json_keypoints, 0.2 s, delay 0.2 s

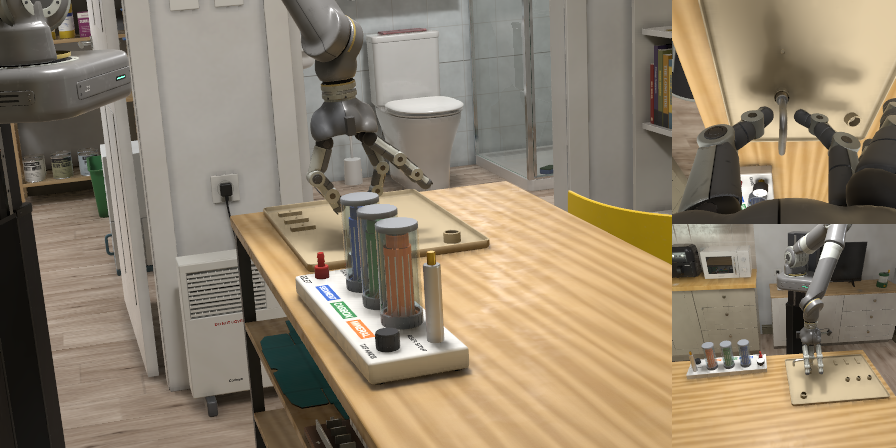R 512 225 91, 5 2 -100, 90 43 6, 28, tips 0 -27 176, 30 124 157, 0 24 178, -30 124 157. Base. Camera 951 -1618 534, -24 94 -25, 97 23 -7
{"arm": {"points": [505.6, 222.4, 211.2, 490.3, 214.8, 90.1, 533.2, 235.6, 92.7], "thumb": [0.0, -26.7, 176.0], "index": [30.3, 124.3, 156.9], "middle": [0.0, 24.4, 178.1], "ring": [-30.3, 124.3, 156.9]}, "base": [0.0, 0.0, 0.000]}

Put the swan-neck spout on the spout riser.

{"arm": {"points": [505.0, 221.8, 175.1, 489.9, 214.3, 54.0, 532.6, 235.0, 56.7], "thumb": [0.0, -26.8, 175.9], "index": [30.3, 123.9, 157.6], "middle": [0.0, 24.1, 178.0], "ring": [-30.3, 124.3, 156.8]}}
